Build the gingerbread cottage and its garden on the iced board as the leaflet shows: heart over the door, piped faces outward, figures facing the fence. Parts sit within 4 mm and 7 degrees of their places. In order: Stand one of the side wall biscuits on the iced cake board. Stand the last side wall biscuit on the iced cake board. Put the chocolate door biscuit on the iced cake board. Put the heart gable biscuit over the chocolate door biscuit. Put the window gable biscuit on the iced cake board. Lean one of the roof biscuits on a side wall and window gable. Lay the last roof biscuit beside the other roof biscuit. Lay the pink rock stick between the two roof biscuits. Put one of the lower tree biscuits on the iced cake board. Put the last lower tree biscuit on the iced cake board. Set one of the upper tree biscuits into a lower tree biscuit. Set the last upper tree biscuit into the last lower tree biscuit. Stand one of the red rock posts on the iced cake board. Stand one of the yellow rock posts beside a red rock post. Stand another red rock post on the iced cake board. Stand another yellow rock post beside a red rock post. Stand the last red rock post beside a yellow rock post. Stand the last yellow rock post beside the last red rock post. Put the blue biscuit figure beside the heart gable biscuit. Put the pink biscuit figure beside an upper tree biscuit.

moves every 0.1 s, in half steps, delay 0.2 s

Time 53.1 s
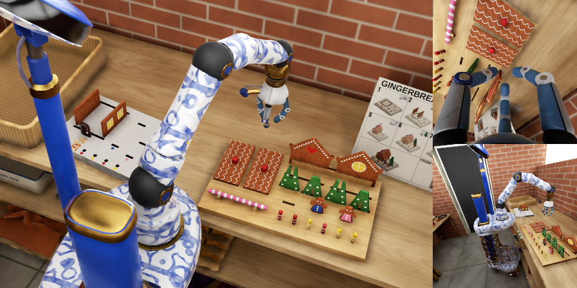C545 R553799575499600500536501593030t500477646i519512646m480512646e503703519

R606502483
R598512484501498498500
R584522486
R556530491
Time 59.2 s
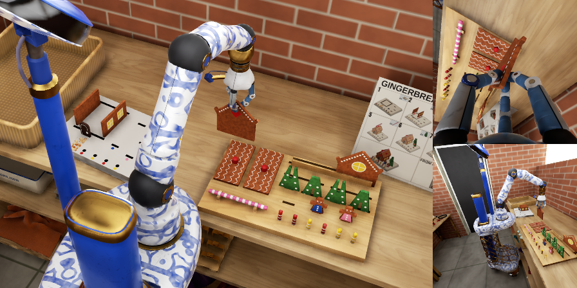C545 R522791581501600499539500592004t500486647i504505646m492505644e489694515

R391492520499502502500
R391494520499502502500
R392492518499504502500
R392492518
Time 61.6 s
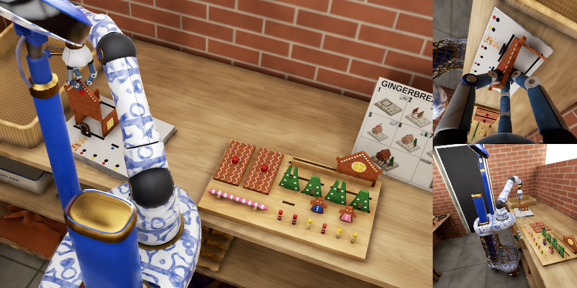C545 R401793605499600496548504588004t500486647i504505646m492505644e444713540

R498504496
R500510497500498503500
R501520498
R500528500
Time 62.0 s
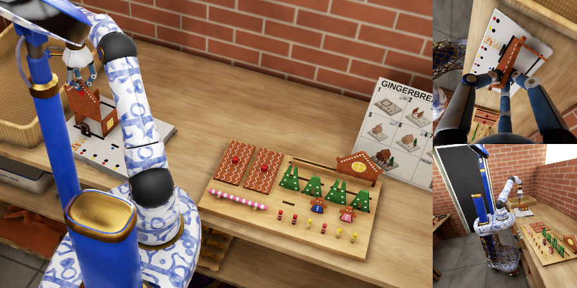C545 R401793605497600497548504588004t500486647i504505646m492505644e445712539

R500532500i491490493
R500536500
R501536498
R500536500
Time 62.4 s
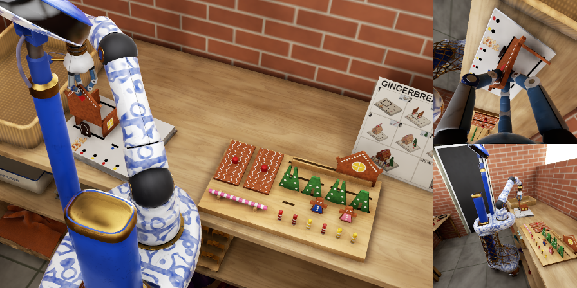C545 R401799605497600497547505588004t500486647i504505646m492505644e445714540

R500534500
R500528500
R501520498
hold
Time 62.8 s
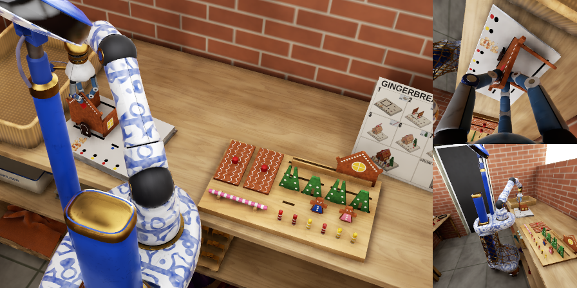C545 R401807605497600497547505588004t500486647i505505646m492505644e444716542

R500502500
hold
hold
R500500500
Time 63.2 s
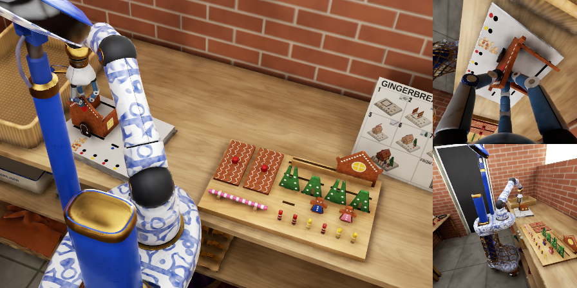C545 R401810604497600497547505588004t500486647i505505646m492505644e444717543

R501504498501502498500
R501506498
R500508500500500500500
R500510500
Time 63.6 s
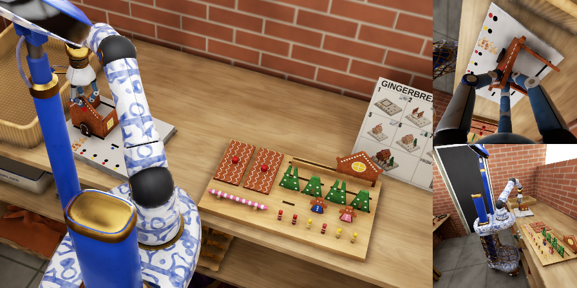C545 R401811604497600497548504588004t500486647i505505646m492505644e443717543

R500510500
R501510498
R501508498
R500504500
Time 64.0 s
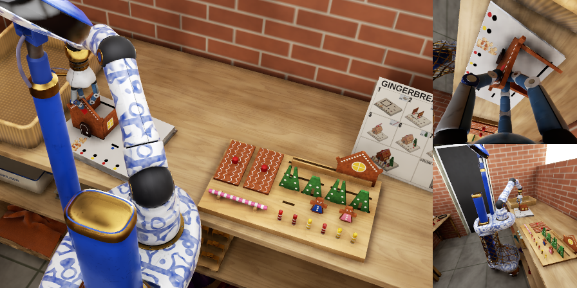C545 R401813605497600497548504588004t500486647i505505646m492505644e443718544

R500502500
hold
hold
R500504500
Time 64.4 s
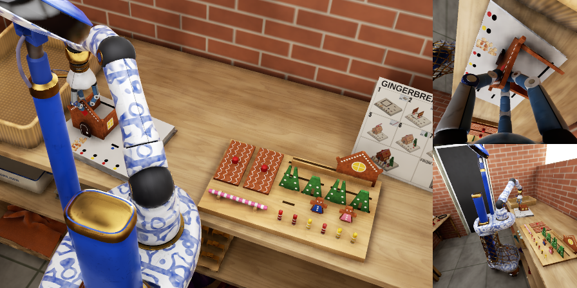C545 R401815604497600497548504588004t500486647i505505646m492505644e443718544

R500510500
R500512500
R500510500t500510495i493493495m507496496
R500506500t500503499i498497499m502498499
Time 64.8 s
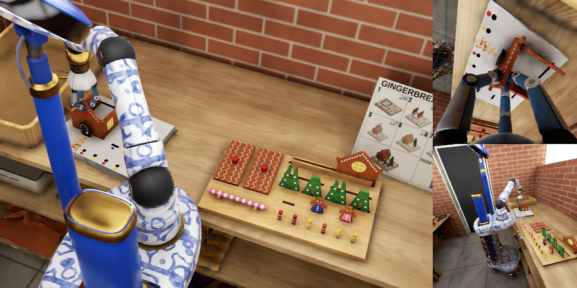C545 R401816604497600497548504588004t500486647i505505646m492505644e443719544

Rt500499500i501500500m499500500
Rt500499500i501501500m499501500
Rt500499500i502501500m498501500
Rt500498500i502501500m498501500
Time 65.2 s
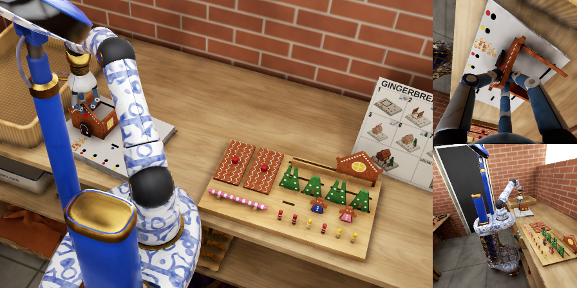C545 R401817604497600497548504588006t500485647i505505646m492506645e442719545

Rt500495499i507503500m495503500
Rt500493499i512505500m494503501
Rt500496499i510504500m494503501
Rt500500501
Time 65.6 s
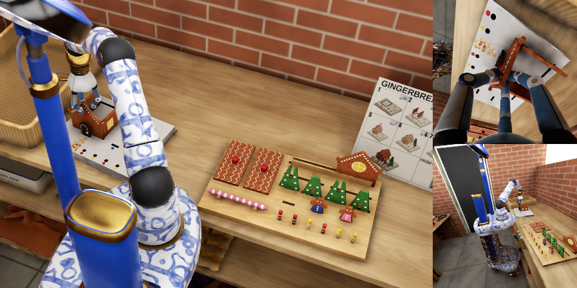C545 R401817604497600497548504588014t500481647i509507646m488508645e442720545

R501498498t500502500m497501501
R501490498i501500500
R500480500
R500470500
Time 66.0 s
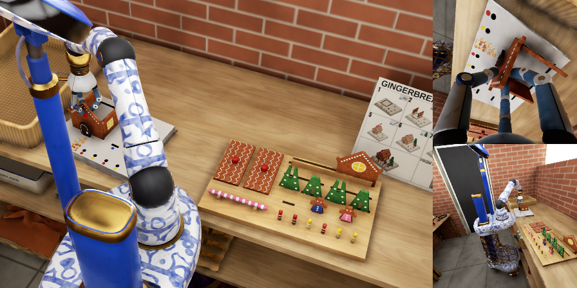C545 R401817604497600497548504588024t500479647i517511646m483510646e442719545

R502462501
R507450498
R518442497t500497500i503501500m497501500e521474486
R550448489
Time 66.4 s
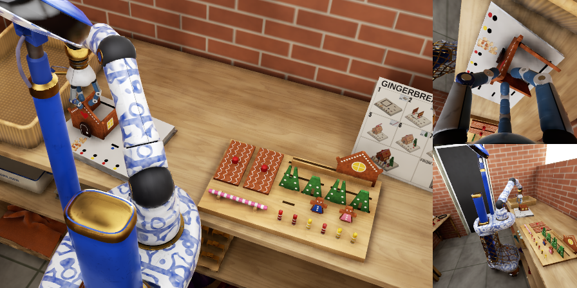C545 R401810604497600497548504588024t500480646i517511646m483510646e443717543

R581458483498500499500
R600470478498500496500
R606482478497498495500
R609490477497498495500
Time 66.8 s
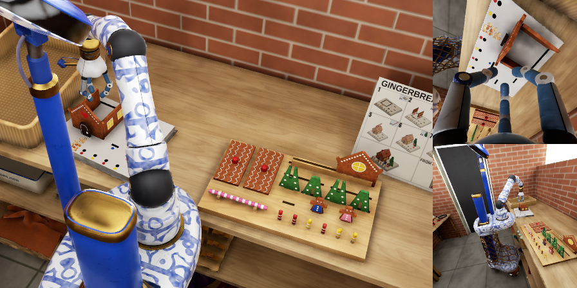C545 R414800602497600497548504588030t500477646i520511646m480511646e451709538

R609492477497498495500
R609494477496498492500
R607498476496498492500
R607500476496498492500
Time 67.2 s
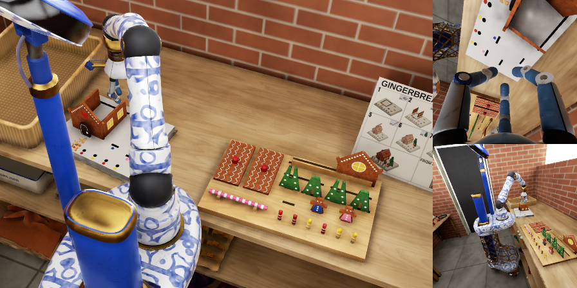C545 R437797597501600496546503589030t500477646i520512646m480511646e461701531

R607498479496496492500
R607498479496496492500
R606498478
R606496478498498493500
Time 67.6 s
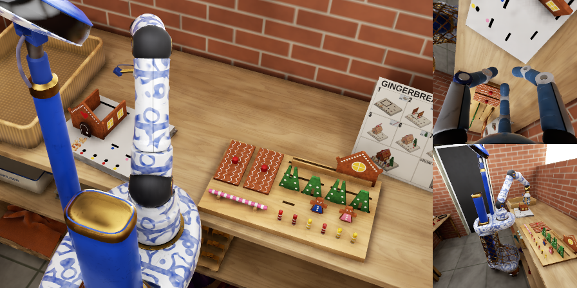C545 R461797591507600494544503590030t500477646i520512646m480511646e468696525

R606498478496498492500
R607498476496498492500
R606498478498498493500
R606498478498498493500
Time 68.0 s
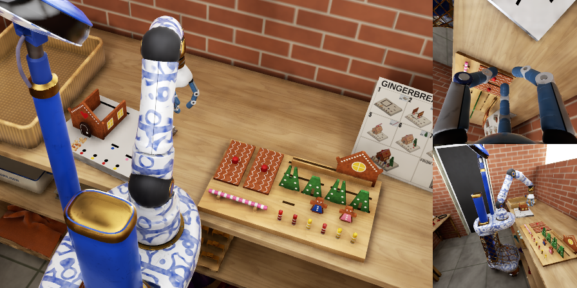C545 R484797586511599492543502590030t500477646i520512646m480511646e474694521

R606498478496498492500
R607498479496498492500
R606498478498498493500
R606498478499498492500
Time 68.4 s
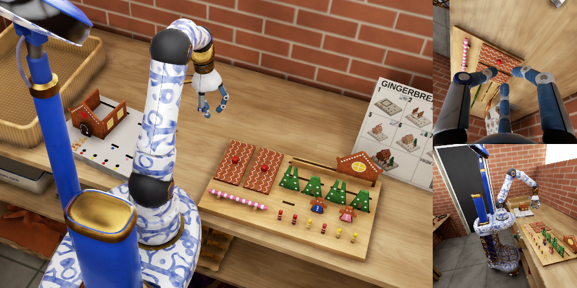C545 R508796581516598490542502591030t500477646i520512646m480511646e479694519

R606498478499498492500
R604498479498496493500
R607498479498496493500
R606498478499498492500
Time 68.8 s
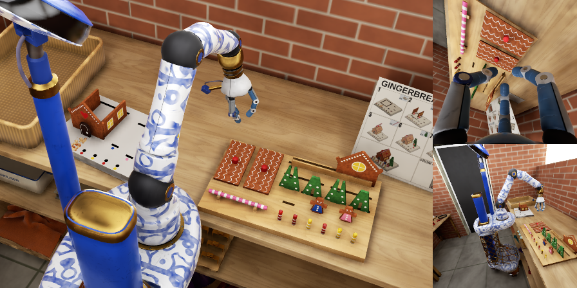C545 R531796576521597489540501592030t500477646i520512646m480511646e486695518

R607498476499498492500
R606498478499498492500
R607498479499498492500
R607498479499498492500e548524501
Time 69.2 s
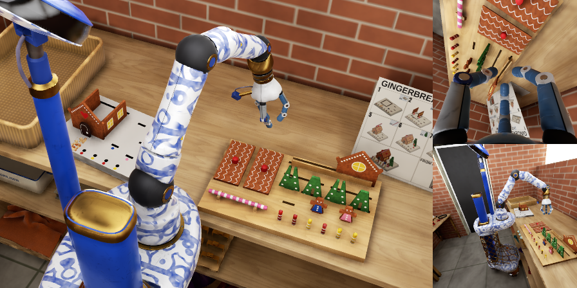C545 R555795571526596488538501592030t500477646i520512646m480511646e494698520

R606500478499498492500
R607500476499498492500
R607498479499496492500
R606500480498496493500
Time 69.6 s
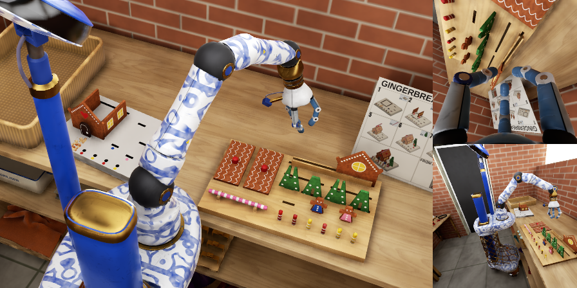C545 R578795565531594487537500593030t500477646i520512646m480511646e504704520

R609502477498498493500
R609508477501498493500
R604512479
R595520482501498496500
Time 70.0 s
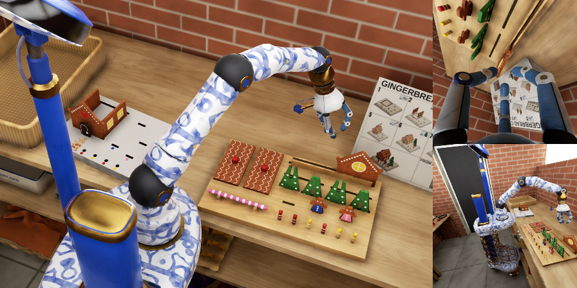C545 R602795560535593486535500594030t500477646i520512646m480511646e516713522

R582528484
R554534490501500496500
R529534496
R510520500
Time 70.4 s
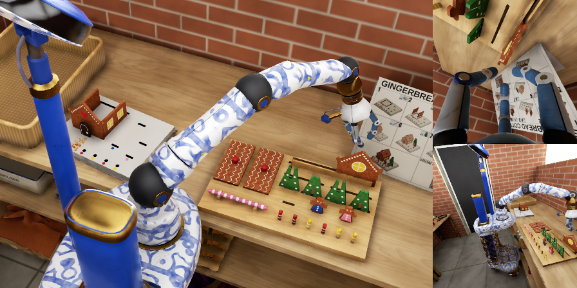C545 R621800556537592487534500594030t500477646i520512646m480511646e529728522

R502508501
hold
hold
hold
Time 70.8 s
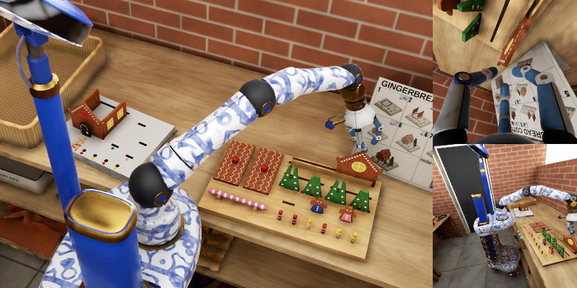C545 R623804556538592487534499594030t500477646i520512646m480511646e531732522

hold
R498510499
R498520499498498499500
R498526499
R498528499
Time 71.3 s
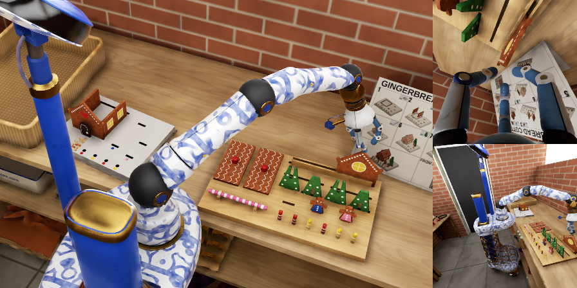C545 R623805556538592487534499594030t500477646i520512646m480511646e531732522

R498530499
R500530500
R500530500
R500528500
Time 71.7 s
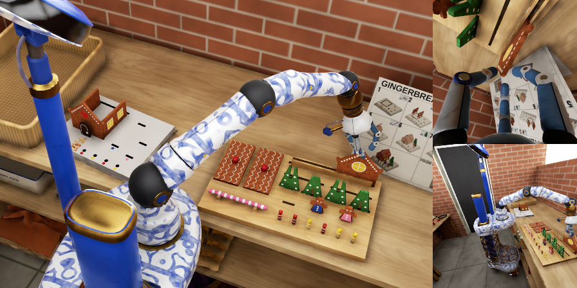C545 R623811555538591487534500594030t500477646i520512646m480511646e532733523

R500522500
R500516500
R500508500
hold
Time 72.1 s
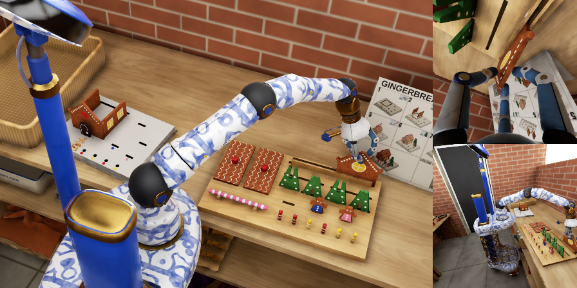C545 R623817555538591487534500594030t500477646i520512646m480511646e532736523

hold
Rt500502500i498499500m502499500
Rt500504500i496498500m504498500
Rt500504500
Rt500504500i496498500m504498500
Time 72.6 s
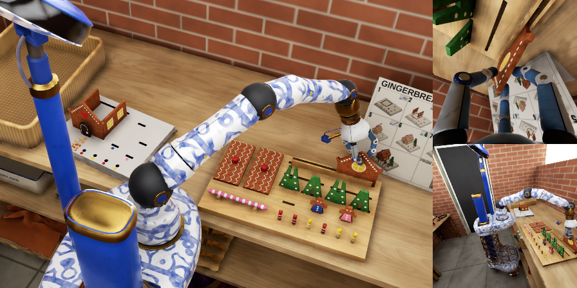C545 R623818555539591487533500594029t500478646i520511646m481511646e533736524

Rt500504500i496498500m504498500
Rt500504500i496498500m504498500
Rt500504500i496498500m504498500
Rt500504500i496498500m504498500
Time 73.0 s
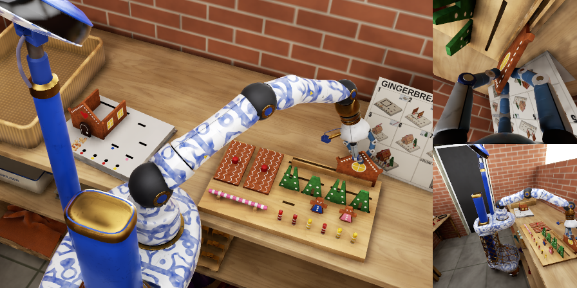C545 R623818556539591487533500594018t500483646i515509646m485508646e533736524

Rt500504500i496497500m504498500
Rt500499500i496497500m500499500
Ri495497500m499500500
Ri495496499
Ri495496500
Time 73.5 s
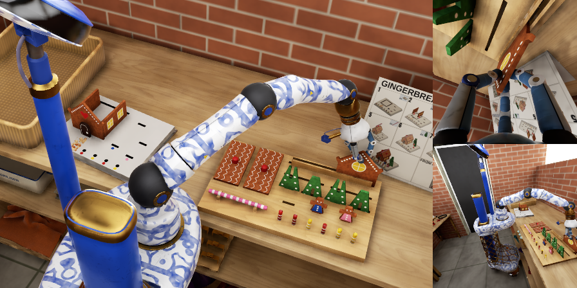C545 R623818556539591487533500594012t500486647i511507647m489507647e532736524

Rt500501500i498498499m501499500
Rt500506498i494496496m507496497
Rt500510495i489493492m512493493
R500498500t500512494i487491490m514492491
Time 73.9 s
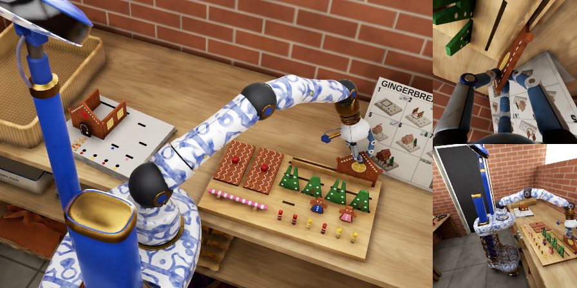C545 R623818556539591487533500594011t500483647i507505648m488507647e532736524

R500490500i489491492m510494494
R500482500t500511495i489491492
R500474500m510494494
R498466499
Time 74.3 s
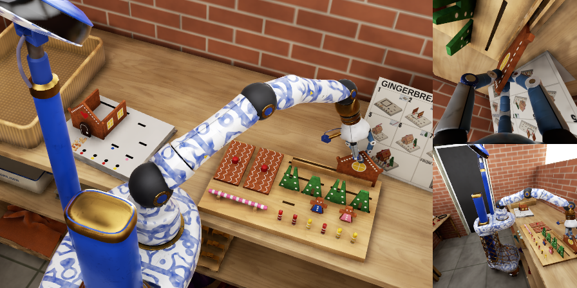C545 R623817556539591487533500594004t500486646i505505645m493505644e532736524

R497454500
R493444502
R471436510500496500500
R444436521500490500500
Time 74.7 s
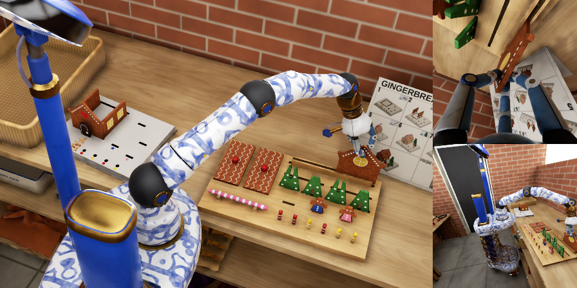C545 R623810556539591487533499594004t500486646i505505645m493505645e531733523

R419446530500482500500
R407462532499476502500
R405474534499470502500
R409482532499464502500
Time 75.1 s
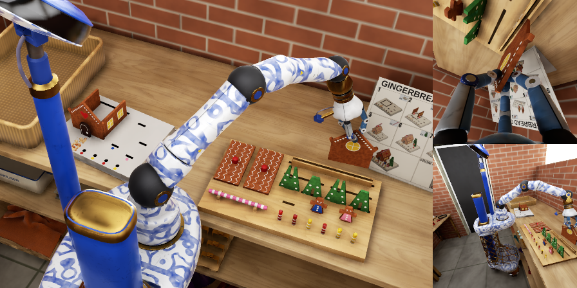C545 R612798560540591490526499596004t500486646i505505645m493505645e522719521

R414488530499462502500
R419492527499462502500
R420494528499462502500
R420494528499464502500
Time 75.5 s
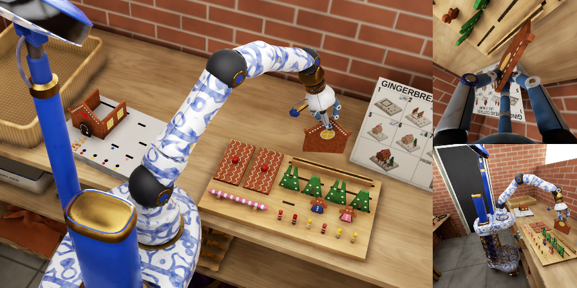C545 R593793567542591500501500600004t500486646i505505645m493505645e510706518

R422494529499464502500
R422494529499462502500
R423494528499462502500
R423496525499464502500
